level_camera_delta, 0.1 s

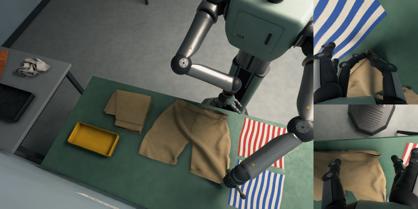R 304 1182 597, -1 100 0, 95 1 -32, 126, tips 0 -73 146, 23 101 130, 0 72 147, -23 102 130. L 273 1227 147, 1 100 0, -94 1 -35, 0, tips 0 11 145, 23 -78 145, 0 -5 146, -23 -78 145. Base. Camera 1280, -9 88 47, 100 10 0

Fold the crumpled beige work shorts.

R501501498500491500483t500510499i500501499m500490499r500500500 L500500500t500472484i500500500m500539471r500500500 B500500500
